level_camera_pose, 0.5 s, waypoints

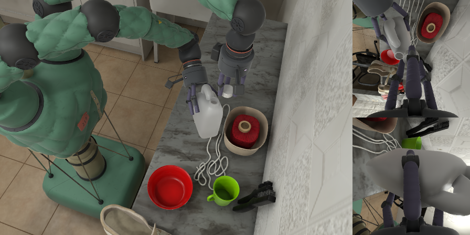R 89 757 521, 21 50 -84, 58 -75 -30, 91. L 150 612 500, -1 100 0, 90 1 44, 35. Camera 942, 0 84 55, 100 0 0
R522689380521550416558425470091 L537653375499600500590501544035

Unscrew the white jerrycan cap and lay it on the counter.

R522689380521549416558424470052 L553657389500600500600500504026
